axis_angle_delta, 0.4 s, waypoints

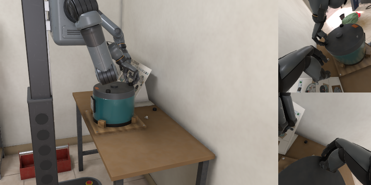R 400 76 238, 0 1 -100, 95 -30 0, 17, tips 17 31 123, 25 62 124, 6 66 124, -14 43 56. L 410 249 272, 0 0 -100, -17 99 0, 29, tips 17 -24 123, 26 -70 125, 6 -69 124, -13 -40 67. Base. Camera -116 -1300 682, 36 87 -33, 93 -37 5

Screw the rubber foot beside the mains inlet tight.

right position: 0.0 -0.1 0.0; rotation: -0.92 0.37 0.15 0.3; gripper: 1.9; thumb: 0.0 -0.2 0.0; index: 0.0 0.1 0.0; middle: 0.0 0.1 0.0; ring: 0.0 0.0 0.0
left position: 0.0 -0.1 0.0; gripper: 2.9; thumb: 0.0 0.0 0.0; index: 0.0 0.1 0.0; middle: 0.0 0.0 0.0; ring: 0.0 0.0 0.0
base: 0.0 0.0 0.0
